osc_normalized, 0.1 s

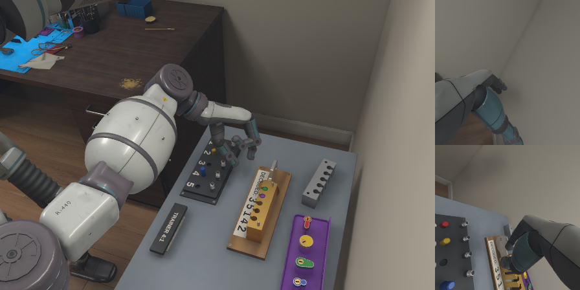R 718 92 945, 33 -28 -90, 79 61 10, 9, tips 21 37 153, 23 79 155, 8 54 93. L 614 532 1296, 78 -27 -57, -23 -96 14, 119, tips 21 13 152, 30 -130 154, 6 -130 154. Camera 884 -542 1642, -24 67 -71, 96 28 -6

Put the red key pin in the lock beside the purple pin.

[-0.084, 0.101, -0.019, -0.004, -0.003, 0.000, 0.85, 0.000, 0.000, 0.000, 0.000, 0.000, 0.000, 0.000, 0.000, 0.000, 0.000, 0.000, 0.000, 0.000, 0.000, 0.000, -1.00, 0.000, 0.000, 0.000, 0.000, 0.000, 0.000, 0.000, 0.000, 0.000]
